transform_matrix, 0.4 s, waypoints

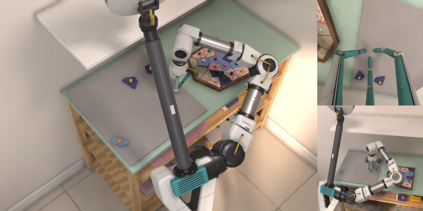R 596 -196 60, 10 1 -99, 2 100 1, 23, tips 0 -18 200, 16 9 199, -16 9 199. Base. Camera -341 362 1445, 52 -26 -81, -45 -89 0
matrix: -0.994 0.018 0.104 0.596 0.019 1.000 0.007 -0.196 -0.104 0.009 -0.995 0.060; gripper: 0.023; thumb: 0.000 -0.018 0.200; index: 0.016 0.009 0.199; middle: -0.016 0.009 0.199
base: 0.000 0.000 0.000

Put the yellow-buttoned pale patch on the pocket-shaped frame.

matrix: -0.998 -0.043 0.046 0.544 -0.043 0.999 0.010 -0.015 -0.047 0.008 -0.999 0.060; middle: -0.015 0.009 0.199
